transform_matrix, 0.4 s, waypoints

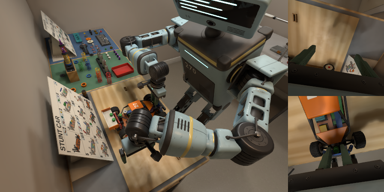R 378 -1 121, 1 1 -100, -1 -100 -1, 25. L 595 229 157, 0 0 -100, 100 0 0, 110. Base. Camera 708 437 742, -35 -59 -73, -88 47 4
right matrix: 1.000 -0.009 0.007 0.378 -0.009 -1.000 0.006 -0.001 0.007 -0.006 -1.000 0.121; gripper: 0.025
left matrix: -0.002 1.000 -0.001 0.595 1.000 0.002 -0.002 0.229 -0.002 -0.001 -1.000 0.157; gripper: 0.110
base: 0.000 0.000 0.000

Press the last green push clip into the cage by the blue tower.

right matrix: 0.970 -0.242 0.009 0.396 -0.242 -0.970 0.005 -0.018 0.008 -0.007 -1.000 0.162; gripper: 0.065
left matrix: -0.002 1.000 -0.001 0.595 1.000 0.002 -0.002 0.229 -0.002 -0.001 -1.000 0.156
